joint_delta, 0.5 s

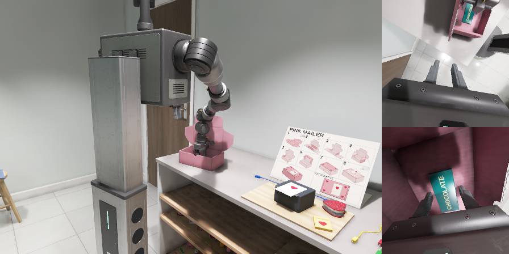R joints 62 -8 -109 46 -60 -11 54, 500 -7 19, 0 0 -100, -100 -3 0, 64. L joints 94 32 -113 89 -60 9 -120, 570 231 257, 2 -17 -98, -100 -4 -1, 30. Torso joints 922. Base. Camera -690 -746 542, 80 55 -22, 57 -82 2

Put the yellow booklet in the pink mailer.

R581563579703375463623500 B500500500
